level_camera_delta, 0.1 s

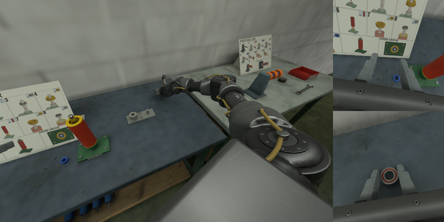R -59 546 781, -34 58 74, 91 0 42, 34. L -523 353 206, -21 56 80, 97 0 25, 41. Base. Head -39 44. Camera 567, 0 69 72, 100 0 0

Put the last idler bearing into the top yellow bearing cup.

R500491500500500500466 L500500500 B500500500
